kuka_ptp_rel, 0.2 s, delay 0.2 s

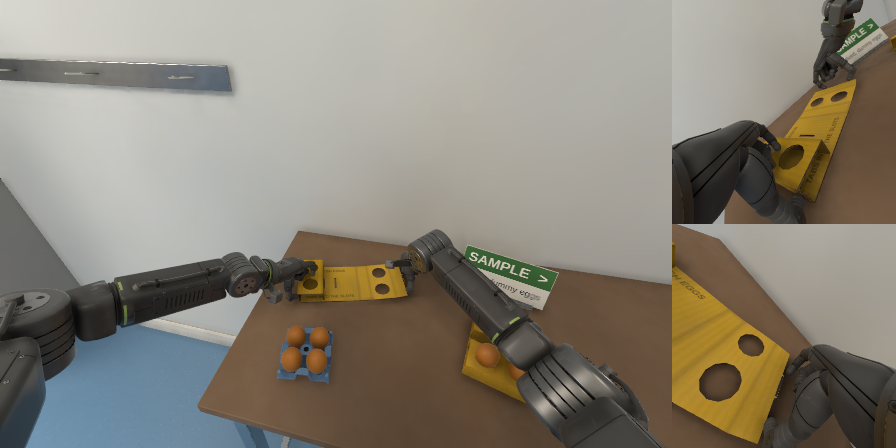R joints 56 15 -51 59 31 -64 31, 681 -121 12, -5 0 -100, 100 5 -5, 39, tips 12 4 96, 13 74 97, 5 37 63, -8 33 55, -18 33 51. L joints 71 44 -96 82 72 -15 20, 625 134 25, 17 -30 -94, -83 47 -30, 39, tips 12 -4 95, 12 -75 96, 5 -37 62, -8 -34 55, -18 -33 50. Torso joints 732. Base. Camera 136 7 570, 81 8 -58, 10 -100 0

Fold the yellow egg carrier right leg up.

R: PTP_REL {A1 -0.23, A2 1.09, A3 0.62, A4 0.44, A5 4.22, A6 2.17, A7 -8.33}
R: GRIP(39.4)
R: SET_thumb({thumb_x 1.1, thumb_y 0.1, thumb_z -0.7})
L: PTP_REL {A1 0.00, A2 0.01, A3 0.00, A4 -0.01, A5 0.05, A6 0.01, A7 -0.05}
L: GRIP(37.1)
L: SET_thumb({thumb_x 0.7, thumb_y 0.3, thumb_z 1.1})
